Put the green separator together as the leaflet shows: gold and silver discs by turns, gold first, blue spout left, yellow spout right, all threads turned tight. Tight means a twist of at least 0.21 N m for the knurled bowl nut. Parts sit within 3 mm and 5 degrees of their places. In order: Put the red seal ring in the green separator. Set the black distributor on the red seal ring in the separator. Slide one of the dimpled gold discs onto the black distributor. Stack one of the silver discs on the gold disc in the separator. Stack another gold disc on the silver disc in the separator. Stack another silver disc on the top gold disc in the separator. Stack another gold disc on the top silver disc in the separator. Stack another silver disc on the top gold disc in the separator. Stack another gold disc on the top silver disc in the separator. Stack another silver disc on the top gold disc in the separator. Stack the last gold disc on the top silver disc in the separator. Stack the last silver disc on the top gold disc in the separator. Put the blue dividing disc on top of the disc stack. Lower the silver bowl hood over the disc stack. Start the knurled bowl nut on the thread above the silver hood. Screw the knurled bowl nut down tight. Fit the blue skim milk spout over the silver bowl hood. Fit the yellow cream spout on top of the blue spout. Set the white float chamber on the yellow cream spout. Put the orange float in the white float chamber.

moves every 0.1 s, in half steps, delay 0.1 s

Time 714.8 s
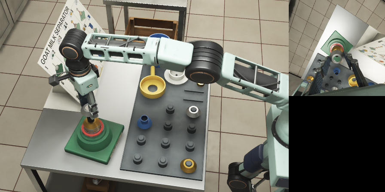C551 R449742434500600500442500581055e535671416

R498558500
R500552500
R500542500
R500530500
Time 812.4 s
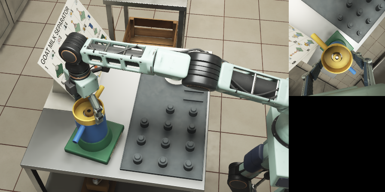C551 R449744434500600500566500425104e533675411

hold
hold
hold
hold
R505482505
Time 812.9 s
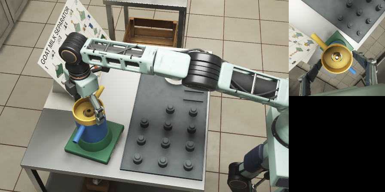C551 R449744434500600500566500425115e533675411

R513464511
R537462532500498500500e522456490
R559472553500494500500
R572486565500484500500
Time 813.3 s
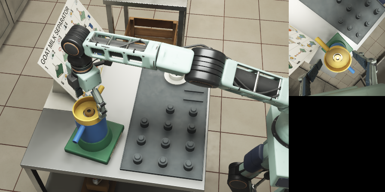C551 R452738438500600500567500426115e536669410

R576498574500472500500
R576508574500466498500
R576510574501466498500
R574508574502466500500
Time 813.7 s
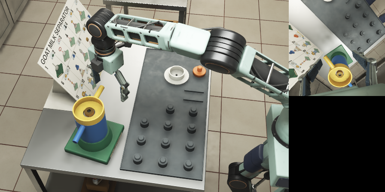C551 R468737453500600500579500439115e545655411

R574506572500466500465
R577508576500464498500
R576510574500464498500
R574508574501466498500
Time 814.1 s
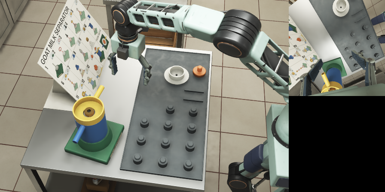C551 R485739469499600500593500462106e552647418

R574506572502466500500
R576508574500464500500
R574510574500466500500
R572518575500466498500
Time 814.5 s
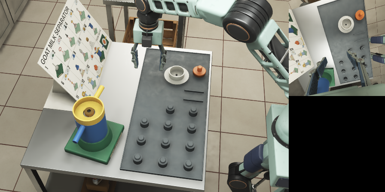C551 R501741485499600500599501488080e559642426

R571530569500464498500
R568544566500464500500
R562556559502466500500
R554572552502468500500
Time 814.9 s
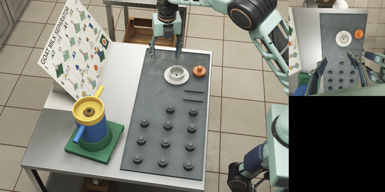C551 R517747501500600499599500515080e563642436

R542582543500470500500e488528542
R533584533500474500500
R522576523502480500500
R514556513502488500500
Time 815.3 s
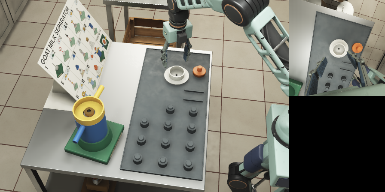C551 R527765511500600499593500538080e561648446

R508538506500492500500
R503518503
hold
hold
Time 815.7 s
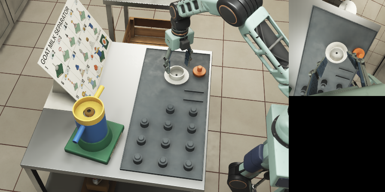C551 R529774513500600500590500544080e560652450

hold
hold
R500512500
R498524500
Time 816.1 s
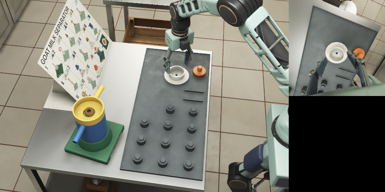C551 R529774513500600500590500544080e560651450

R498534500
R500532500502500501500
R502526500
R500518500
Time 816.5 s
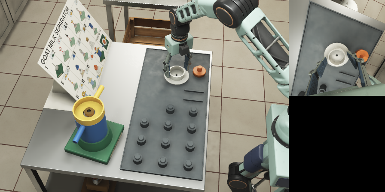C551 R529781513500600500590500544080e558654452

hold
hold
R500498500500500500482
R500500500
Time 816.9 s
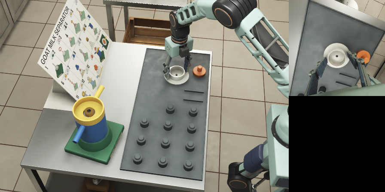C551 R529783513500600501590500544080e557655453

hold
hold
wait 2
R500500500500500500494
hold
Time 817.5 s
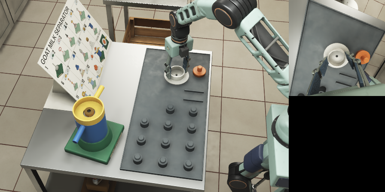C551 R529783513500600500590500544066e557655453

hold
hold
hold
R498476499
R494452493
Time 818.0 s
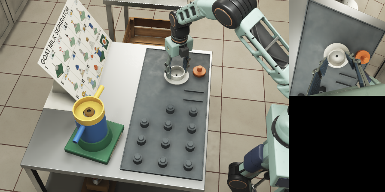C551 R529782513500600500590500544066e557655453

R475438473
R453436454
R438440441
R432444433
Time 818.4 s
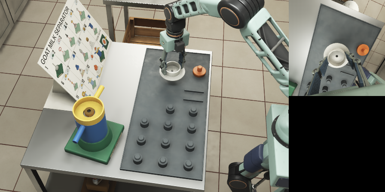C551 R521769506500600501590500544066e559649445

R432448433
R429448431
R430448433
R432450433
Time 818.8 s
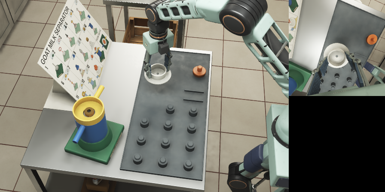C551 R506757491500600501590500544066e558645434

R429448431
R429448431
R432448433
R430448433
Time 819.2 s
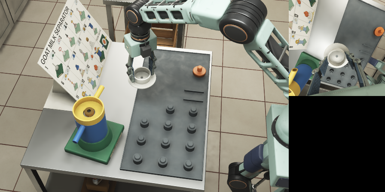C551 R491745476500600501590500544066e556645426

R429450431
R429454431
R429462429
R424470426
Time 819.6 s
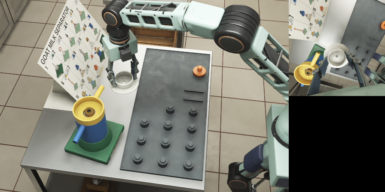C551 R475734460500600501590500544066e552647420

R421480425
R421488425
R424496428
R432504434
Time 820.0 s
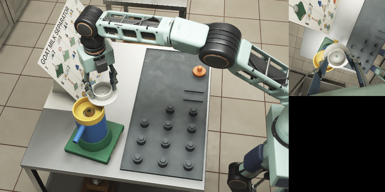C551 R458730444501600500590499544066e543658417

R449506451
R468504469
R484502487
hold
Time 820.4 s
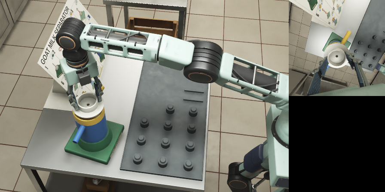C551 R449731434500600500590500544066e534672417

hold
hold
hold
R500508500
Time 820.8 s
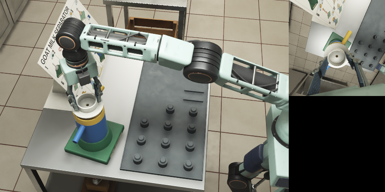C551 R449731434500600500590500544066e534673418

R500516500500502500500
R500518500
R498514500
R500508500
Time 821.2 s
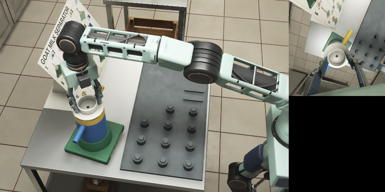C551 R448734434500600500590500543066e534672417

hold
hold
hold
R498500500500500500510
hold
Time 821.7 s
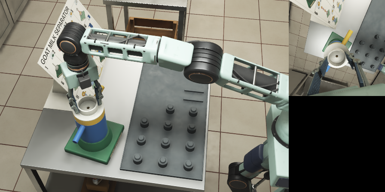C551 R449735434500600500590500543066e534672417

R500500500
hold
hold
hold
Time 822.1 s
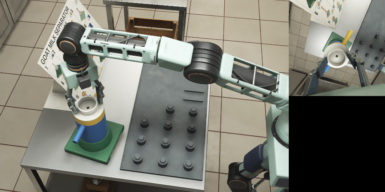C551 R448735434500600500590500543076e534673417

R497480505500500502500
R494464516501500506500
R490464542503498512500
R491476564503498514500
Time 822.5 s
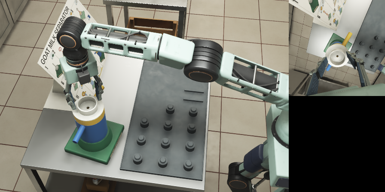C551 R447730437497600501590503543076e535672418

R521494569502496510500
R552510561501492506500e550418485
R578516555503490503500
R586520555502490501500
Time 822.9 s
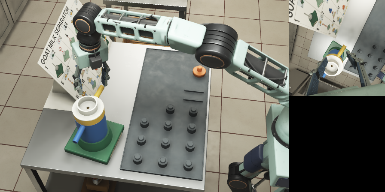C551 R454730451490599502588508547076e542660419

R589522558501490498500
R589522558503490497500
R588522556503490497500
R588520554501490498462
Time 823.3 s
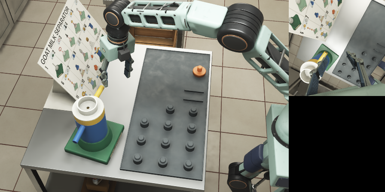C551 R473735464489599503584507554076e554646419

R588522556501490498500
R589522558501490498500
R588522556501490498500
R588522556501490498500
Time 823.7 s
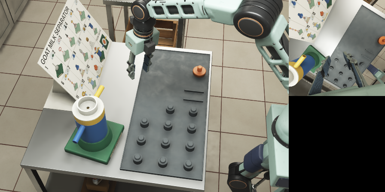C551 R493740476490599503579506561045e563638423

R586520555503490497500
R586520557503490497500
R586522557501490498500
R586522557502490500500
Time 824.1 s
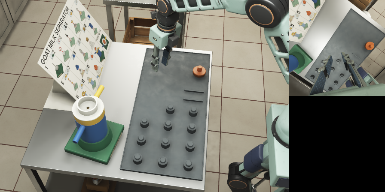C551 R512744489491599504574504567038e571634428

R586522557502490500500
R586522557501492498500
R584524555501490498500
R583530553501490498500
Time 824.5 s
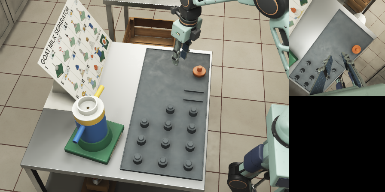C551 R531749502491599504569503572038e577633435

R579542552503490497500
R572556548504488499500
R560568541502488500500
R545570532502490500500
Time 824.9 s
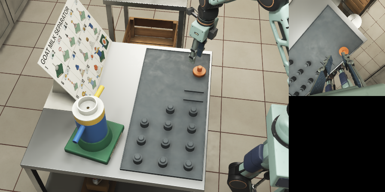C551 R548760513491599505562502578038e579635444

R528558520501492498500
R515538511501494498500
R507518504
hold
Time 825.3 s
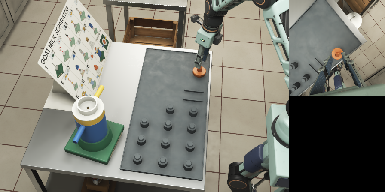C551 R554771517492600505558500582038e578640453

hold
hold
hold
R500520500
R498540500
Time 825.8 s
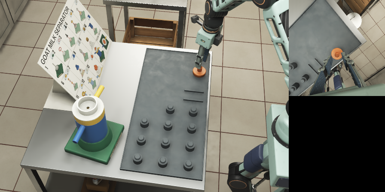C551 R554771517492600506558500582038e578640453

R500542500
R500528500
R500514500
hold
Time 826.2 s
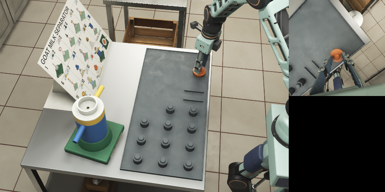C551 R554779517492600505558500582038e576644457

hold
R500500500500500500478
hold
hold
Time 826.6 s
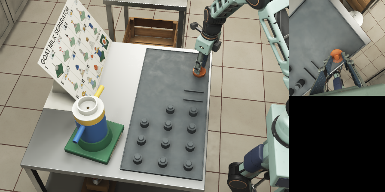C551 R554780517492600506558500582036e576644458

hold
hold
hold
R500500500500500500495
hold
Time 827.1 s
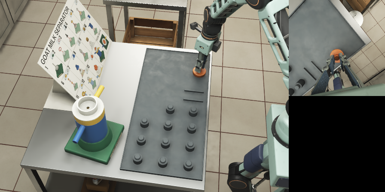C551 R554780517492600506558500582019e576644458

hold
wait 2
R500476498e500488482
R494452493
R472440478
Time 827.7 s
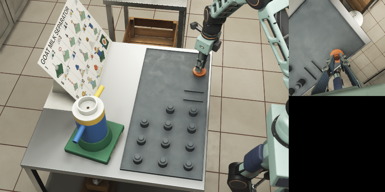C551 R554778517492600506558500582019e576643456

R449442461
R431446447
R423452441
R423456439
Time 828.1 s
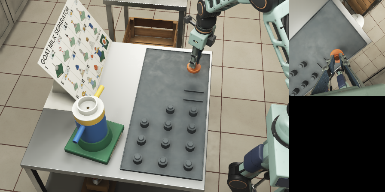C551 R544765509492600506558500582019e576637445

R423456439500500500500
R421456437
R423456439
R423456441
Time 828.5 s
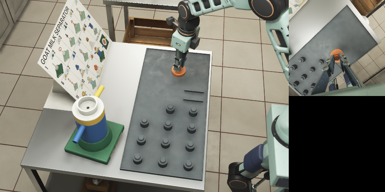C551 R527755495492599506558499581019e574634434

R423456441
R421456439
R423458439
R423458439
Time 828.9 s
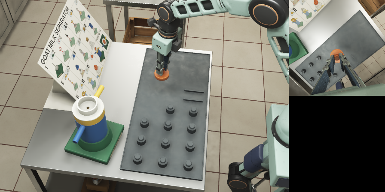C551 R509745482492599506558500581019e572633426

R423456439
R423458441
R421456439
R423458439
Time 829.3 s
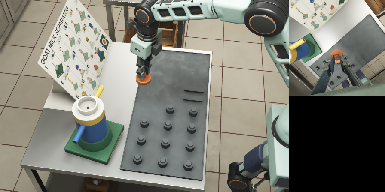C551 R492735468492600506558500581019e568635421

R423458439
R423458439
R421462439
R418472436500500502500
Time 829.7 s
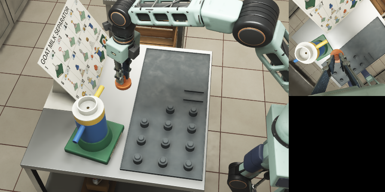C551 R475726454492600506558500582019e560640417

R416482434
R420492437
R426500444
R444504458
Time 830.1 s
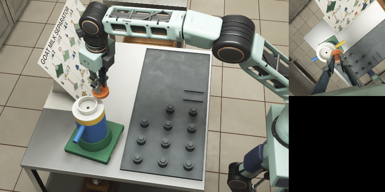C551 R458721440492599506558499582019e548651414

R465504474
R485502489
hold
R500500500
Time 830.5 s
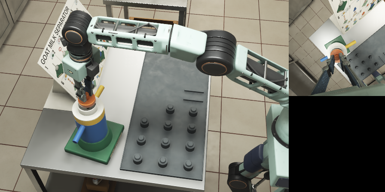C551 R449722434492599506558500582019e541661414

hold
hold
hold
R500508500
R498516499
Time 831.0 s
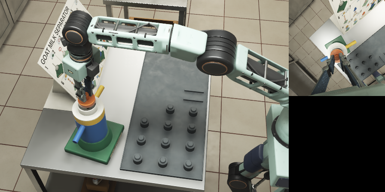C551 R449722434492599506558500582019e541660414

R498522499
R500522498
R500518500
R500512500
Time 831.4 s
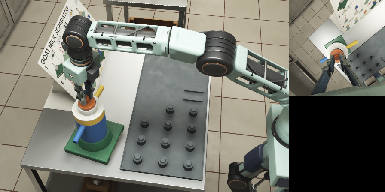C551 R449726433492599506558500582019e541661413

hold
R500502500
hold
hold
R500500502500500500513
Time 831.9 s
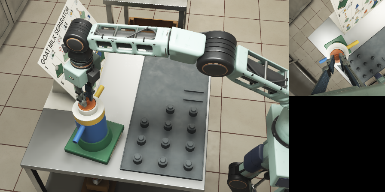C551 R449728433491599506558500582019e541660413

hold
R500500500
hold
hold
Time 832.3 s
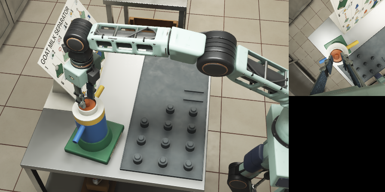C551 R449728433491599506558500582032e541660413

hold
R510478500
R524456496500500498540
R554452493497500497540e541448484
R582464490497500495540
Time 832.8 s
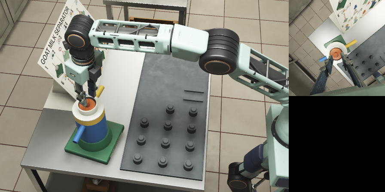C551 R451723433492600506558500582034e543657412

R601472485497500495540
R607476484496500493540
R604482487496500491540
R592486489496500491540
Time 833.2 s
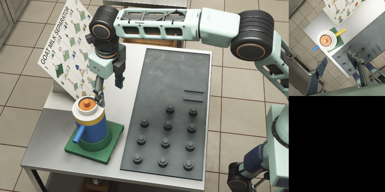C551 R472716430495600503558500582086e560640408

R568488491496500493538
R544492493
R519496495
R504500499
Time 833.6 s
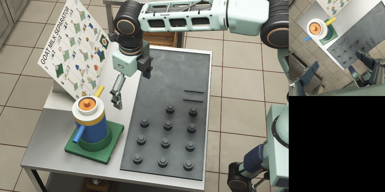C551 R488714428499600500558501582138e573632408

hold
hold
hold
hold
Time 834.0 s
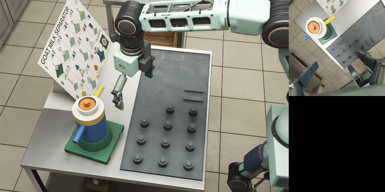C551 R488714428500600500558500582138e573632408

hold
hold
hold
hold
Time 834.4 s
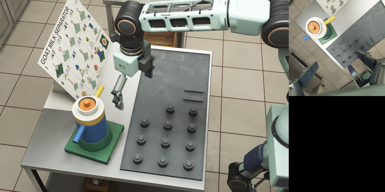C551 R488714428500600500558500582138e573632408

hold
hold
hold
hold
